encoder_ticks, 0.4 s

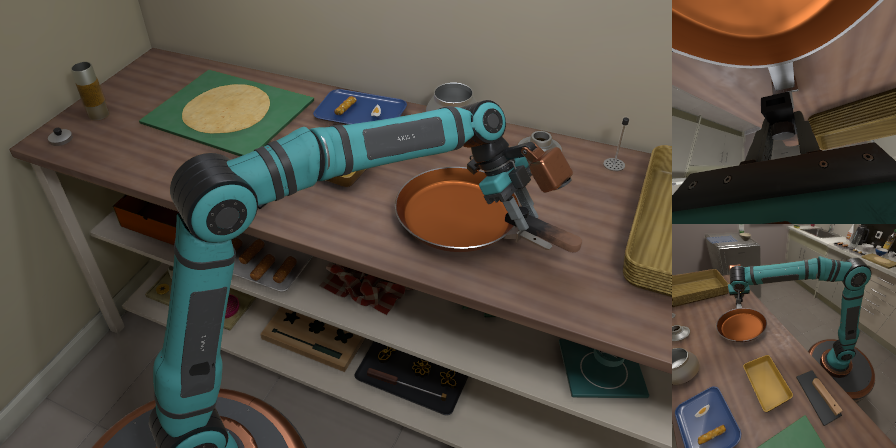R joints 13 13 89 -36 69 81, 782 -291 101, 7 -58 -81, 99 11 0, 29. Camera -132 -831 1034, 45 58 -67, 75 -66 -7
2194,2192,3059,1633,2835,2973,29

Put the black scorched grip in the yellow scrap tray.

2089,2147,3116,1631,2872,3046,0
